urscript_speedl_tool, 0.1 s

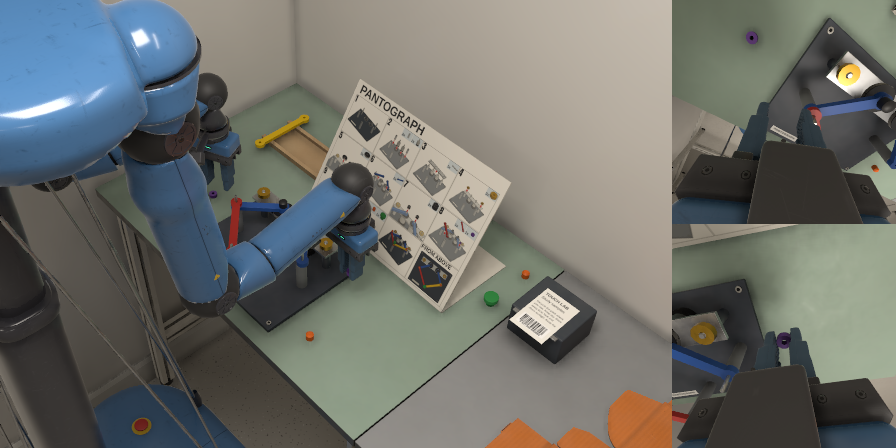R 35 1268 1119, 1 100 0, 67 -1 -74, 17. L -238 1237 1337, 0 100 0, 91 0 -42, 36. Base. Camera 2146, 0 72 70, 100 0 0

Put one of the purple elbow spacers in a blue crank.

speedl(in_tool([-0.093, -0.171, -0.125, 0.00, 0.00, 0.00]), a=5) # right
rq_move(255) # right
speedl(in_tool([0.107, -0.151, 0.149, -0.03, 0.05, 0.88]), a=5) # left
rq_move(158) # left
set_base([0.000, 0.000, 0.00])
